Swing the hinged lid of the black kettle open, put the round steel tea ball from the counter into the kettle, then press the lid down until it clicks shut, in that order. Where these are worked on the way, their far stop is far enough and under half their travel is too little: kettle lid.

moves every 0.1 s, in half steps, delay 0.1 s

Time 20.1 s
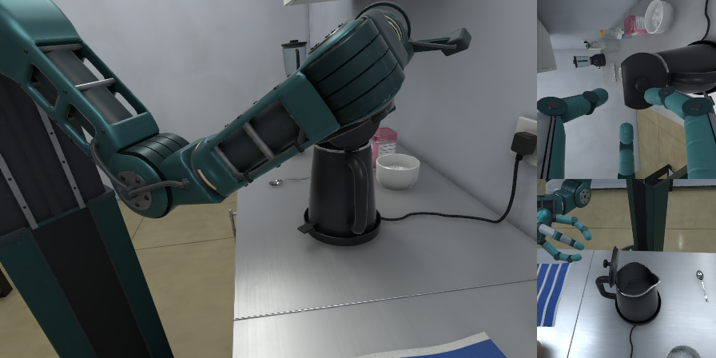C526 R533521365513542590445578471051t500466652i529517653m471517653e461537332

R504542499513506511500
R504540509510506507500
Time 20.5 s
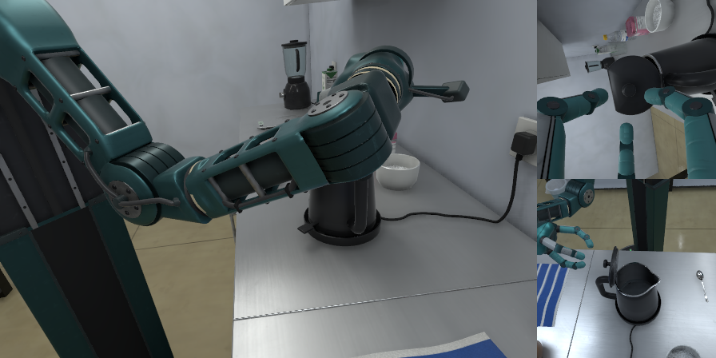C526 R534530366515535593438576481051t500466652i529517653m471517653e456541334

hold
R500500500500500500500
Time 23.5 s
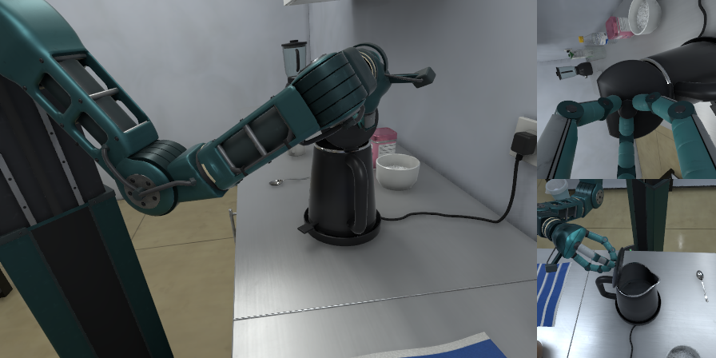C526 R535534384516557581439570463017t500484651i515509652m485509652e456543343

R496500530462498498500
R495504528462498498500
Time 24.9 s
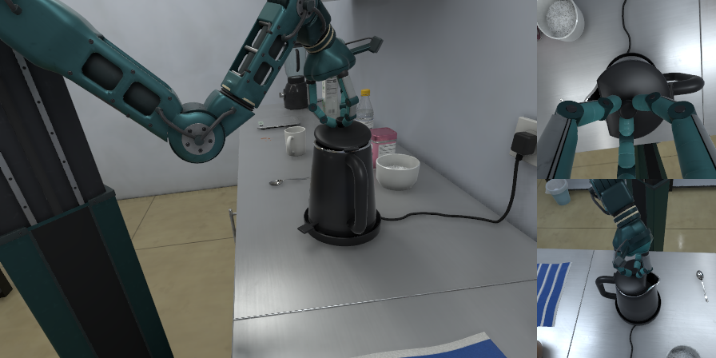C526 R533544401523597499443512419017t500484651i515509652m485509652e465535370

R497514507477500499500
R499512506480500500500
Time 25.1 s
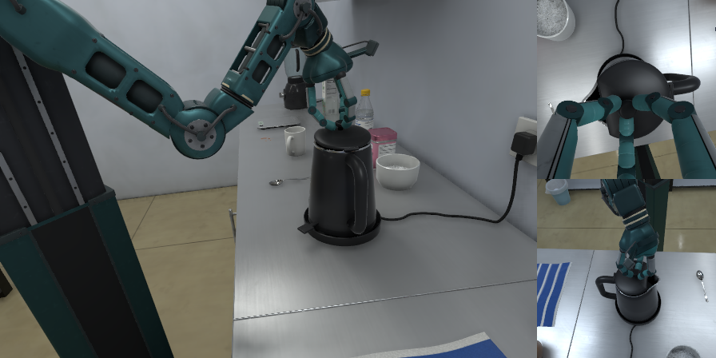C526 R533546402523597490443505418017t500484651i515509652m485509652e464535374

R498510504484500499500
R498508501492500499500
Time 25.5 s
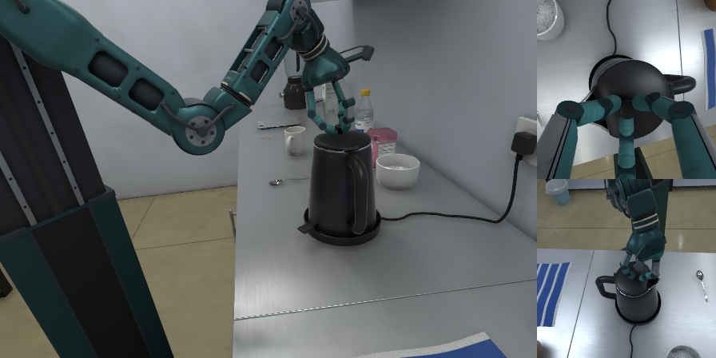C526 R533548403524595480443497418017t500484651i515509652m485509652e463534377

R498504497
hold
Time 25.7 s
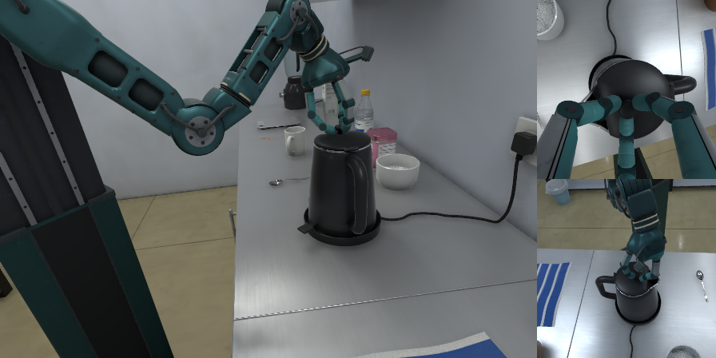C526 R533548403524595480443498418017t500484651i515509652m485508652e463535377

hold
R499502496t500507497i491495495m509495495
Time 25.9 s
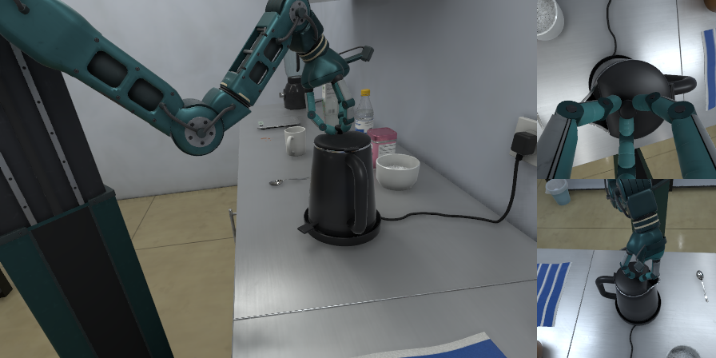C526 R533548403525595480443498418017t500484651i515509652m485508652e463535377

R498500497t500501500i499500500m501500500
R498498497t500499500i501500500m499500500
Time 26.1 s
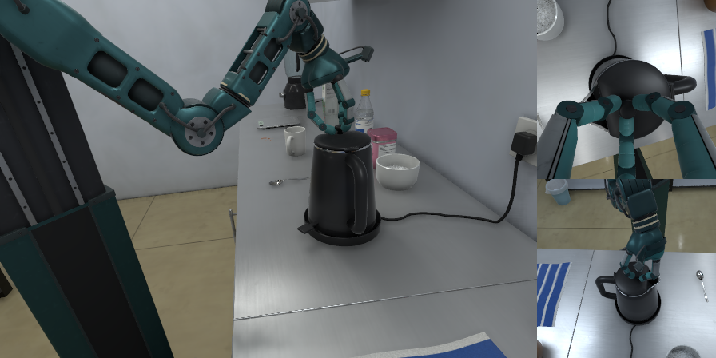C526 R533548403524595480443498418018t500484652i515509652m485509652e463535377

R499496498t500499500i501501500m499501500
R499492498t500498499i501501499m498501499
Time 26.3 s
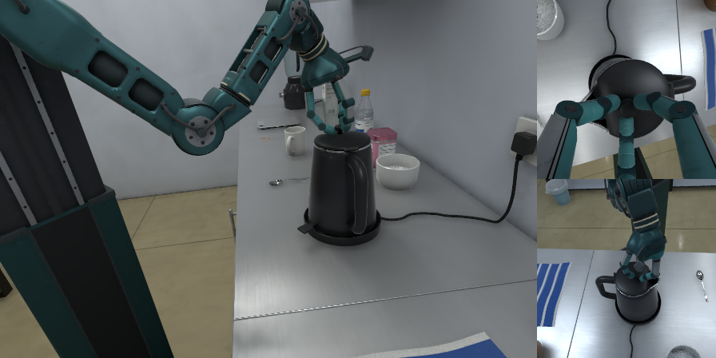C526 R533548402524595480443497418021t500482652i517510652m484509652e463535377

R497486500t500498499i502501499
R493472500503498498500t500491500i507504500m493504500
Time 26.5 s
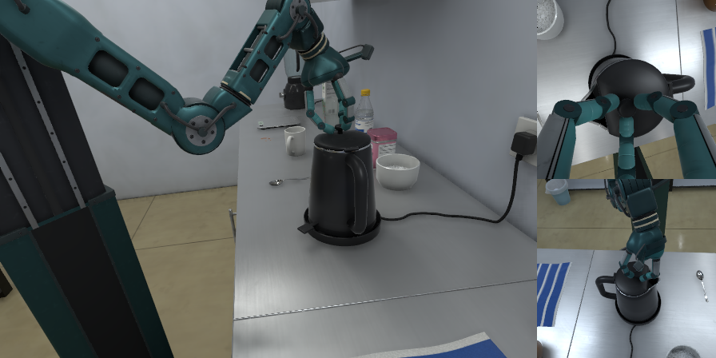C526 R533547402524595480443497418023t500481652i517510651m483510652e463534377

R487458499507496495500t500486501i512507501m488507501
R482450496511496492500t500482501i516509501m484509501
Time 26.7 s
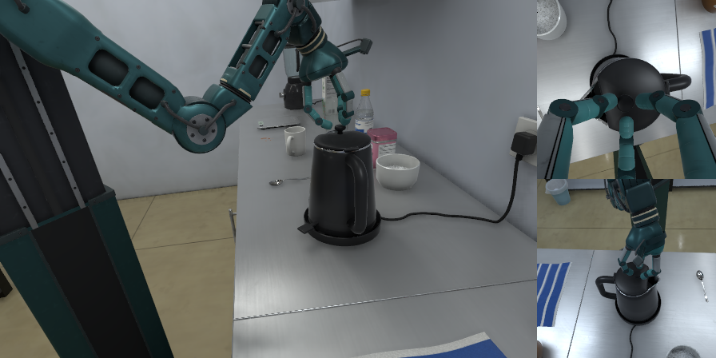C526 R532543402525595482444499417031t500476652i521512651m480512652e464534378

R476450490515494487500t500482501i517510501m483510501
R467450484518492484500t500485500i514508500m486508500
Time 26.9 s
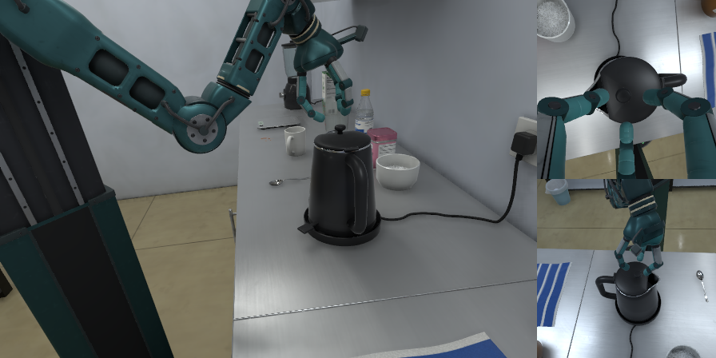C526 R530538402529595487445505416053t500464653i530517652m470517652e464534377

R459450480523490484500
R458456479521492485500m495503500
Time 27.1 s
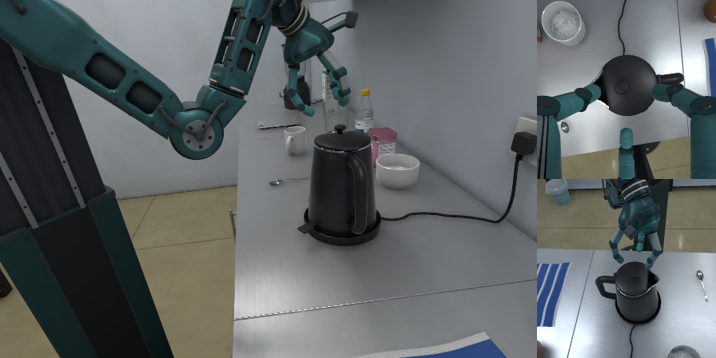C526 R526532401536593495449515415073t500455653i539522653m461522653e463535375

R460466479515494487500t500498500i502501500
R464474481511496492500
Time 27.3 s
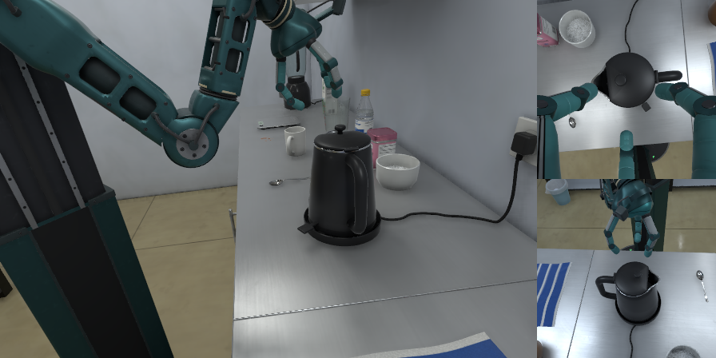C526 R522528398541591503453525415078t500452653i541524652m459524653e461538372

R470478485507496495500
R481486491
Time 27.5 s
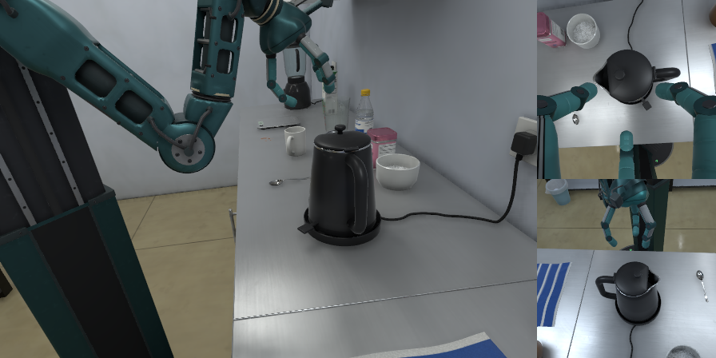C526 R518525396544589508455529416079t500452653i541524652m458524653e460539369

hold
hold
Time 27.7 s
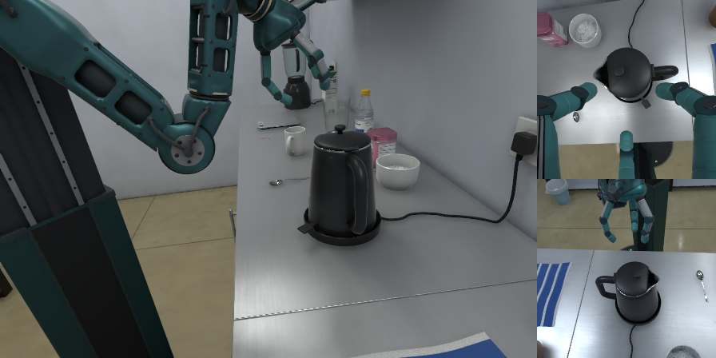C526 R517524396545589508456530416080t500452653i541524652m458524653e460539369

hold
hold
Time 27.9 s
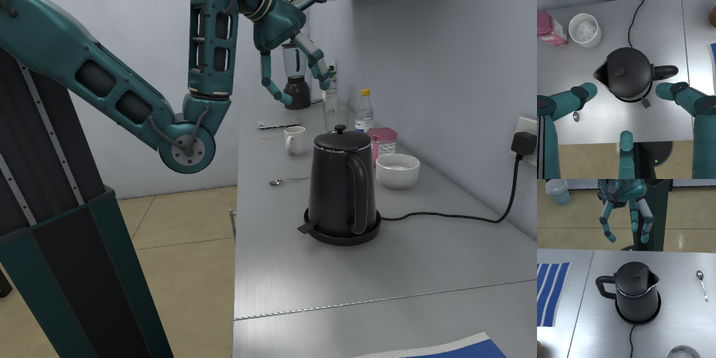C526 R517524396544589508455530415080t500452653i541524652m458524653e460539369

hold
hold
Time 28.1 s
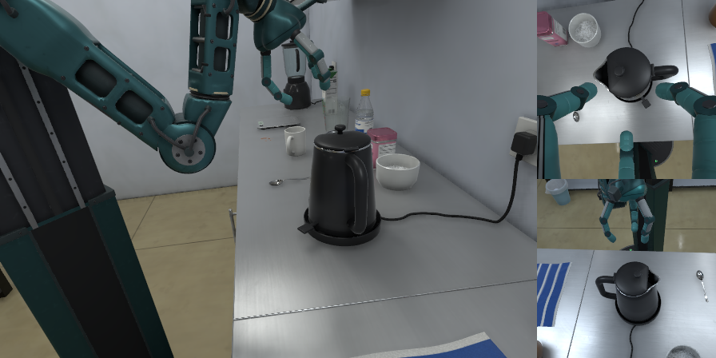C526 R517524396544589508455530416080t500452653i541524652m458524653e460539369

hold
hold
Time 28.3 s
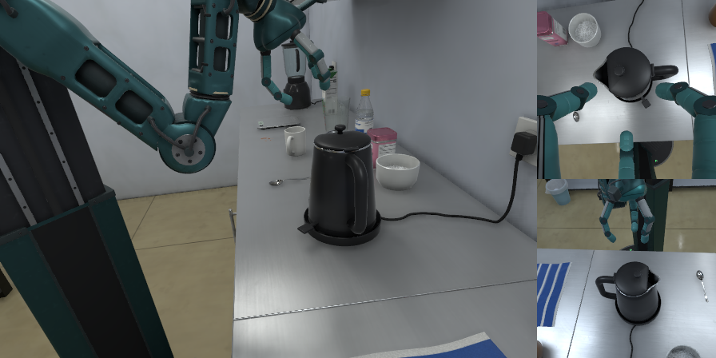C526 R517524396544589508455529416080t500452653i541524652m458524653e460539369

hold
hold
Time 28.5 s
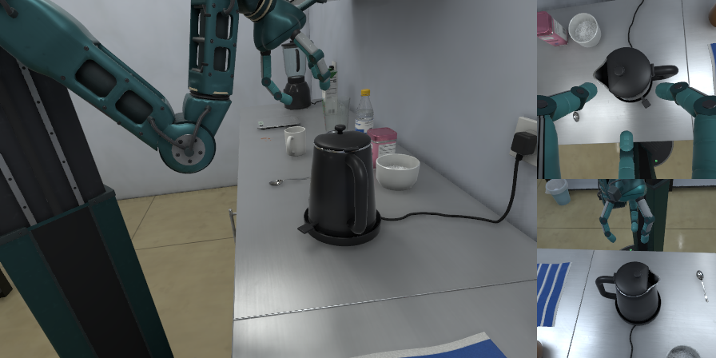C526 R517524396544589508455529415080t500452653i541524652m458524653e460539369

hold
hold
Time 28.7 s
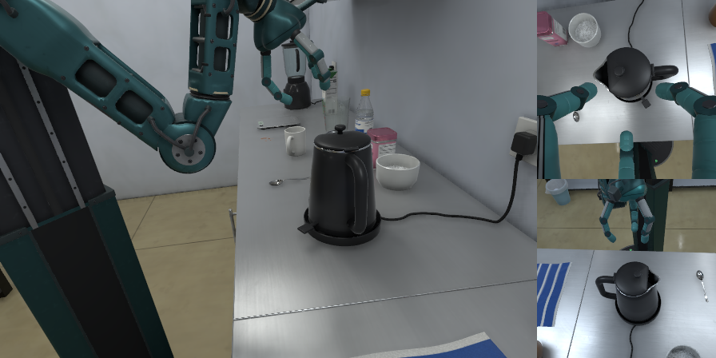C526 R517524396544589508455529415080t500452653i541524652m458524653e460539369

hold
hold
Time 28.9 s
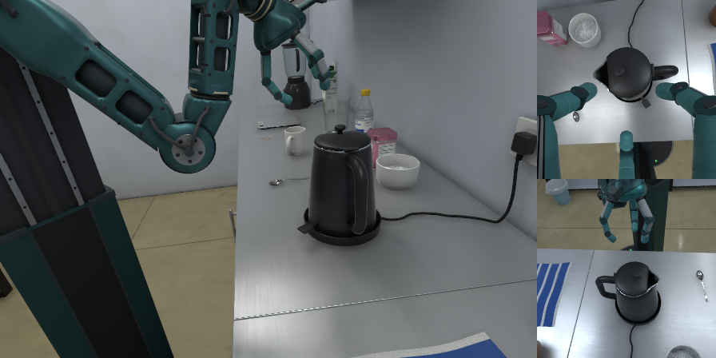C526 R517524396544589508455529415080t500452653i541524652m458524653e460539369

hold
hold
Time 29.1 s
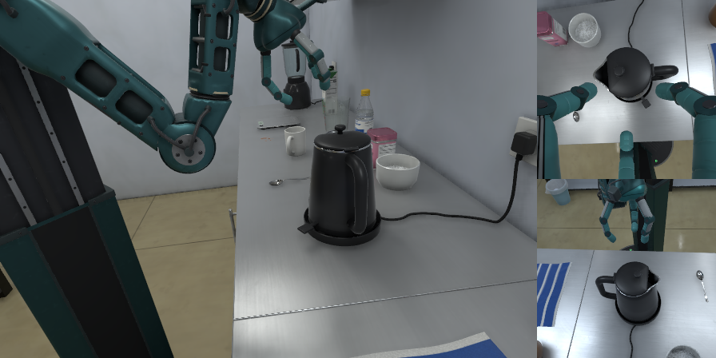C526 R517524396544589508455529415080t500452653i541524652m458524653e460539369

done
